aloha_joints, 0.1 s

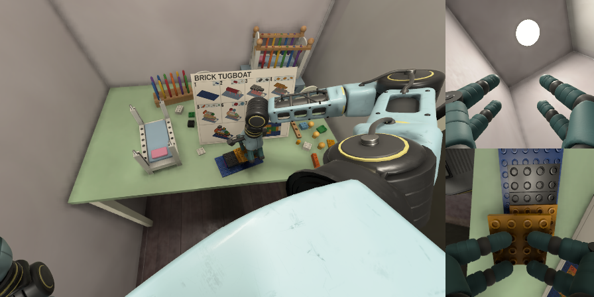R joints 51 81 -81 124 68 -69 59, 340 -322 81, 0 0 -100, 97 -24 0, 14, tips 19 -15 108, 19 15 109, -19 15 109, -19 -15 109. L joints -28 5 7 137 -9 64 98, 294 214 490, 14 -27 95, -2 -96 -27, 46, tips 19 31 131, 19 -32 131, -19 -31 131, -19 31 131. Torso joints 732. Base. Head -34 57. Camera 108 -40 659, 44 -31 -84, -57 -82 0
[-0.491, 0.088, 0.125, 2.388, -0.165, 1.119, 1.718, 0.41, 0.019, 0.031, 0.131, 0.019, -0.032, 0.131, -0.019, -0.031, 0.131, -0.019, 0.031, 0.131, 0.886, 1.420, -1.410, 2.156, 1.183, -1.210, 1.038, 0.13, 0.019, -0.015, 0.108, 0.019, 0.015, 0.109, -0.019, 0.015, 0.109, -0.019, -0.015, 0.109, 0.732, 0.000, 0.000, 0.000, -0.602, 1.000]

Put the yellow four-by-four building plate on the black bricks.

[-0.491, 0.088, 0.125, 2.388, -0.165, 1.121, 1.718, 0.42, 0.019, 0.032, 0.130, 0.019, -0.032, 0.131, -0.019, -0.032, 0.131, -0.019, 0.031, 0.132, 0.960, 1.222, -1.444, 2.094, 1.156, -1.291, 1.146, 0.00, 0.019, -0.002, 0.098, 0.019, -0.004, 0.093, -0.019, -0.004, 0.093, -0.019, 0.004, 0.093, 0.732, 0.000, 0.000, 0.000, -0.601, 1.000]
